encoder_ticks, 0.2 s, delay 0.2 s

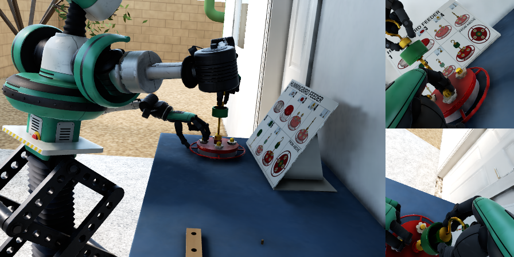R joints 139 78 -119 123 89 -58 21, 477 -239 192, 1 0 -100, 90 43 2, 27, tips 16 26 124, 24 68 125, 7 68 126, -10 41 64, -22 40 58. L joints 46 20 -66 110 25 -38 19, 429 -178 39, 25 -45 -86, -41 75 -52, 57, tips 15 -13 124, 24 -83 125, 6 -87 125, -10 -43 56, -22 -42 51. Torso joints 215. Base. Camera -546 -1076 463, 70 66 -27, 70 -71 7
3633,2937,689,3447,3064,1384,2284,27,16,26,124,24,68,125,7,68,126,-10,41,64,-22,40,58,2573,2281,1294,3303,2332,1615,2261,57,15,-13,124,24,-83,125,6,-87,125,-10,-43,56,-22,-42,51,215,0,0,2048

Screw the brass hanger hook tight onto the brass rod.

3502,2851,775,3210,3509,1294,1508,27,16,25,124,24,67,125,7,68,126,-10,40,66,-21,40,59,2568,2279,1290,3292,2330,1624,2259,43,18,-30,122,21,-70,124,7,-73,123,-10,-43,56,-21,-41,51,215,0,0,2048
